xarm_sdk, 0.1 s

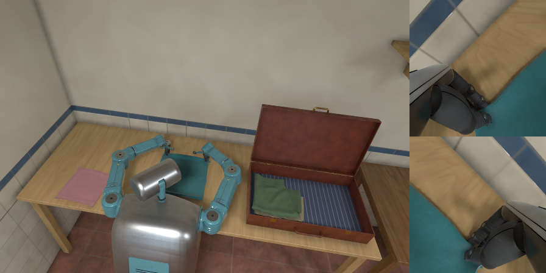R 728 -137 18, -4 0 -100, 100 0 -4, 1, tips 14 35 125, 21 51 126, 1 51 126. L 731 142 17, -4 -1 -100, -100 0 4, 2, tips 15 -34 125, 22 -51 126, 1 -50 126. Base. Camera -535 -246 1362, 74 8 -67, 15 -99 5
right.set_servo_cartesian([728.1, -136.6, 18.3, -177.8, -0.2, 90.2])
right.set_gripper_position(9)
right.move_thumb(14.4, 35.0, 125.0)
right.move_index(21.2, 51.2, 125.9)
right.move_middle(1.3, 50.8, 125.8)
left.set_servo_cartesian([731.3, 142.4, 17.1, 178.0, -0.4, -90.1])
left.set_gripper_position(16)
left.move_thumb(14.9, -33.7, 124.6)
left.move_index(22.0, -50.7, 125.8)
left.move_middle(1.4, -50.4, 125.7)
base.move(0.0, 0.0, 0.0)

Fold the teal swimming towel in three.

right.set_servo_cartesian([727.3, -137.8, 20.3, -178.3, -0.1, 90.2])
right.set_gripper_position(0)
right.move_thumb(19.4, 73.0, 107.0)
right.move_index(18.4, 26.7, 113.4)
right.move_middle(5.2, 38.6, 118.7)
left.set_servo_cartesian([730.1, 143.5, 19.1, 178.0, -0.1, -90.1])
left.set_gripper_position(0)
left.move_thumb(19.7, -69.7, 107.6)
left.move_index(17.6, -26.1, 112.9)
left.move_middle(5.3, -37.6, 118.6)
base.move(-0.1, 0.0, 0.0)
